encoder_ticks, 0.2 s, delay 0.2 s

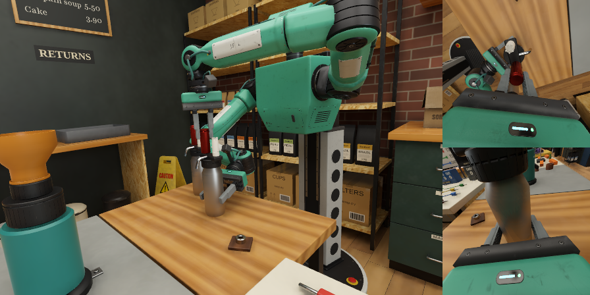R joints 54 7 -92 95 -21 -64 -94, 595 181 53, 87 42 -26, 44 -90 0, 60. L joints 107 35 -103 98 104 -85 -49, 593 152 237, -1 0 -100, 94 -34 -1, 27. Torso joints 617. Base. Camera 908 788 323, -49 -85 -18, -86 51 -6
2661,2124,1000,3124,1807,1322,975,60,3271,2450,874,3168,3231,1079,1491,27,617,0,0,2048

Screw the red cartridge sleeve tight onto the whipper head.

2658,2124,1000,3124,1802,1323,979,48,3237,2456,920,3173,3199,1053,850,16,617,0,0,2048
